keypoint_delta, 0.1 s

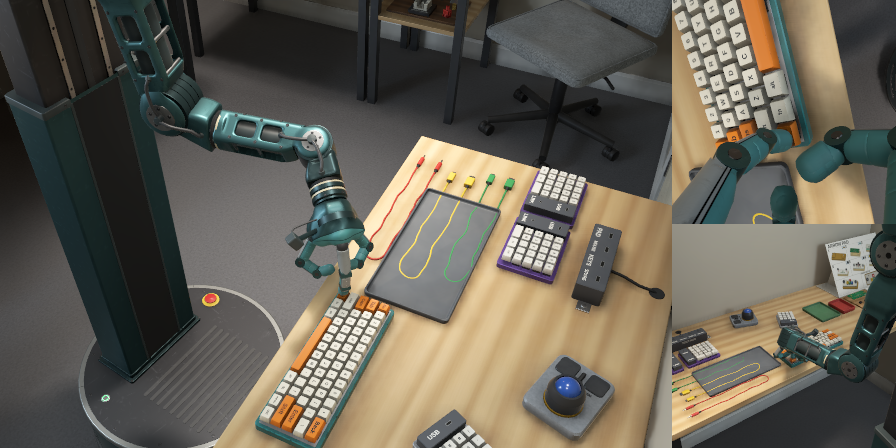R 9 936 833, 12 92 -37, -26 39 88, 10, tips 0 -1 152, 17 10 113, -17 10 113. Base. Camera 1784, 0 69 73, 100 0 0

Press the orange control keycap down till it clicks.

R511487492497504506499500498t500502501i500500500m500500499 B500500500
